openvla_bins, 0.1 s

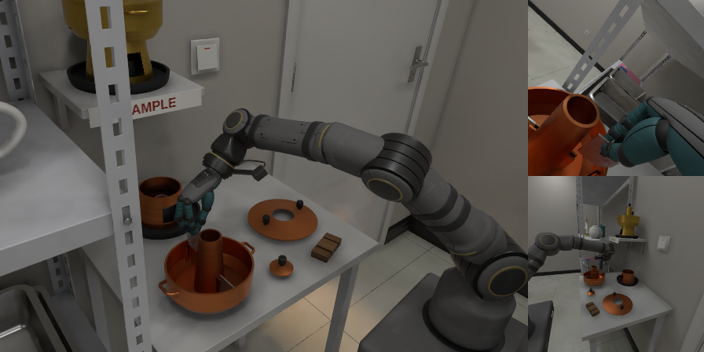R -136 101 829, -12 93 36, -77 14 -62, 0, tips 13 33 104, 18 43 106, 3 45 105. Base. Camera 1427, 7 -87 -49

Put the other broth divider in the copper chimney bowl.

128 130 129 131 128 124 0 128 128 128 128 128 128 128 128 128 128 128 128
